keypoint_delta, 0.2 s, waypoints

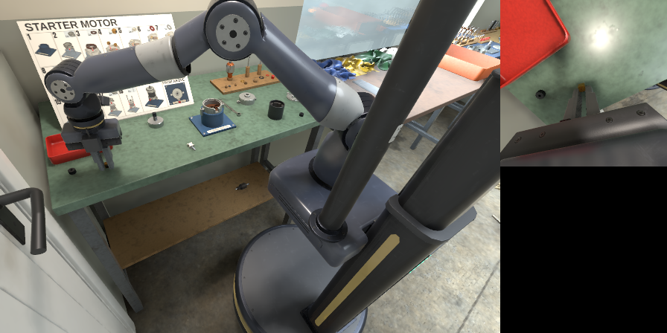R -331 477 477, 0 100 -1, 95 0 32, 11. Base. Camera 1353, 6 69 72, 100 -9 0

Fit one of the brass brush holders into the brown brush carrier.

R514483514504500504496500498
